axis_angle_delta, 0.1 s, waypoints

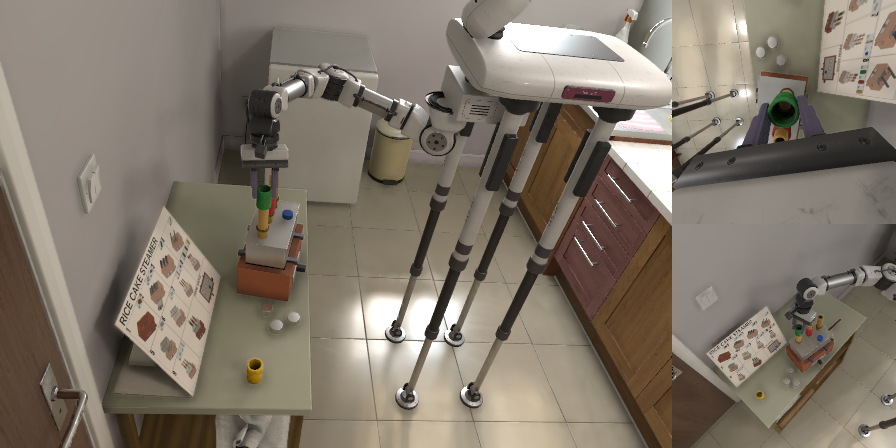R 744 277 336, -4 26 -97, 99 17 1, 37. Base. Camera 715 1347 1113, -12 -77 -62, -99 6 12

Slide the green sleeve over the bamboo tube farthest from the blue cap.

position: 0.1 0.0 -2.9; rotation: -0.72 -0.03 -0.69 0.5; gripper: 3.5
base: 0.0 0.0 0.0
